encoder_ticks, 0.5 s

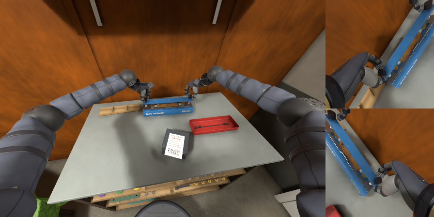R joints 88 35 -89 67 88 -51 1, 710 -183 121, 1 1 -100, 86 52 2, 30, tips 15 24 124, 24 69 125, 6 69 125, -10 42 59, -22 40 53. L joints 81 30 -78 80 59 -64 33, 680 111 123, 3 2 -100, -95 32 -2, 29, tips 15 -25 124, 24 -68 125, 7 -69 125, -10 -41 58, -22 -40 53. Torso joints 631. Base. Head 0 43. Camera 133 0 548, 73 0 -68, 0 -100 0
3048,2446,1033,2807,3049,1468,2057,30,15,24,124,24,69,125,6,69,125,-10,42,59,-22,40,53,2964,2391,1165,2962,2722,1320,2426,29,15,-25,124,24,-68,125,7,-69,125,-10,-41,58,-22,-40,53,631,0,0,2048,2047,2538

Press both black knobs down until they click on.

3065,2441,1042,2801,3058,1437,2055,30,15,24,124,23,69,125,7,69,125,-10,40,65,-21,39,60,2979,2391,1181,2957,2754,1299,2413,29,15,-24,124,24,-70,125,7,-69,125,-10,-41,63,-21,-39,60,631,0,0,2048,2049,2537
